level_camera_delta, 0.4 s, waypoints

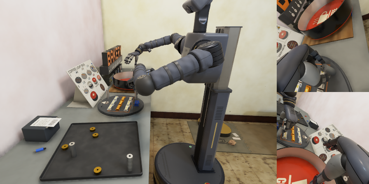R -56 295 1384, -25 90 -36, -51 -44 -74, 96, tips 15 -12 123, 21 106 124, 4 106 125, -13 107 122, -28 104 102. L -18 429 1086, 2 100 3, 43 2 -90, 15, tips 15 -26 124, 15 -67 126, 7 -44 66, -10 -42 58, -22 -41 53. Base. Camera 504, 0 37 93, 100 0 0

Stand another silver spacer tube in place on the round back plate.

R500500500t500500500i500500500m500500500r500500500l500500500 L500493500500500500504t500502500i500497500m500500507r500500505l501502505 B500500500
